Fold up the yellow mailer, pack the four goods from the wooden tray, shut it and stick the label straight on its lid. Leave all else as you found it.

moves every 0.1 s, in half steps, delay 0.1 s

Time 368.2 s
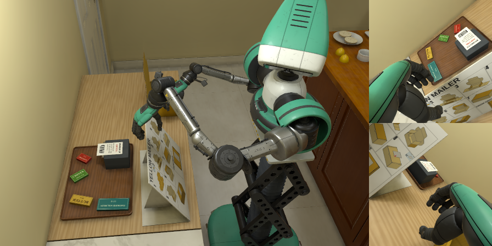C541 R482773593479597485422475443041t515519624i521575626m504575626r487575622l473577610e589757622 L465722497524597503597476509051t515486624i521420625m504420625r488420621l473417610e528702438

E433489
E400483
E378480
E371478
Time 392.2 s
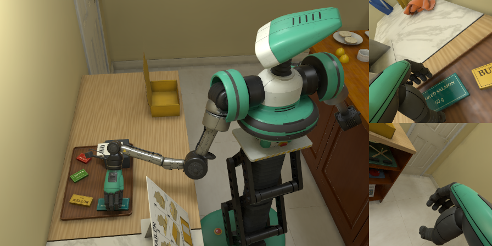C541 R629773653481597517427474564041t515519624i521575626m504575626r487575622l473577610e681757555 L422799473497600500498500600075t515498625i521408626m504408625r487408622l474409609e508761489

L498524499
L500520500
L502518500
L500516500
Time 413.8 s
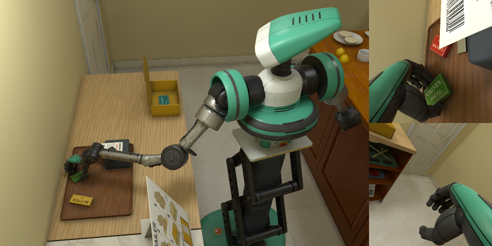C541 R629773653481597517427474564041t515519624i521575626m504575626r487575622l473577610e681757555 L379804511473593476567500425044t515482624i521421626m504423625r488422621l473421609e487747486

Lt500502500i500506500m499500500r500505500l500505500
Lt500496499i500503499m500502499r500506500l500504500
L500500500t501484497i500507499m500504499
L500498500t502472493i500512497m500507498
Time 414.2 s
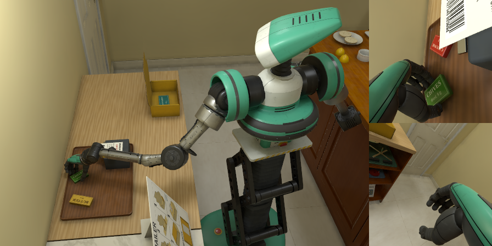C541 R629773653481597517427474564041t515519624i521575626m504575626r487575622l473577610e681757555 L379804511473593476567500425043t515483624i521425626m504425625r488428621l473427609e487747486

L500492500t502471492i500514497m500508498
L500486500i499517496m500510497r500501500l500501500
L502478501
L504468501t501482496i499515497m500507498
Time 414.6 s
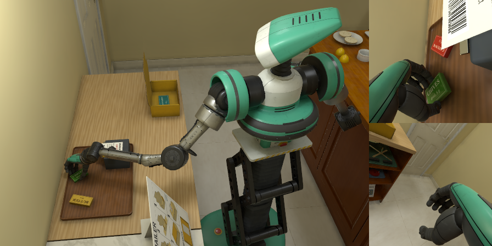C541 R629773653481597517427474564041t515519624i521575626m504575626r487575622l473577610e681757555 L379803511473593476567500425038t515478624i521424626m504426625r488431621l473428609e487747485

L506454501t501483497i500514498m501507499l500501500
L506448501t501483496
L504464501m501506499
L502486500
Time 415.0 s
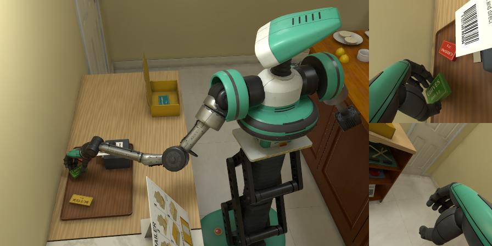C541 R629773653481597517427474564041t515519624i521575626m504575626r487575622l473577610e681757555 L380794511473593476567500425038t515479624i521424626m504427625r488431621l473429609e488746483

hold
hold
L524470521500506500500
L547442542499510502500
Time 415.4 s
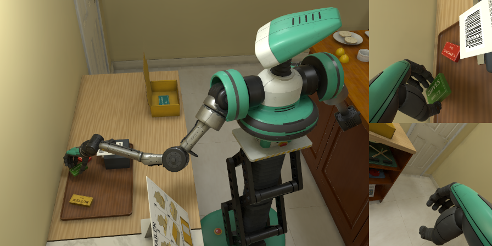C541 R629773653481597517427474564041t515519624i521575626m504575626r487575622l473577610e681757555 L381792511473593476567500426038t515478624i522424626m504427625r488431621l473429609e488746482

L560428551497512503500t502480495i499514497m500506498
L562432551496512501500t503478494i499516497m500507498
L564442552496514501500t503475493i499517496m500508498
L565458556496516499500t503474493i499518496
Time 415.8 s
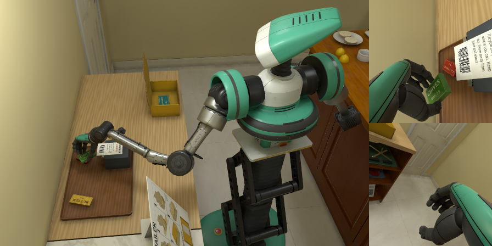C541 R629773653481597517427474564041t515519624i521575626m504575626r487575622l473577610e681757555 L392779520469592477560500420038t515478624i521424626m504427625r488431621l473429609e494747478

L572478559496518499500
L579496563498518499500
L581506565497518497500
L581508565497520497500
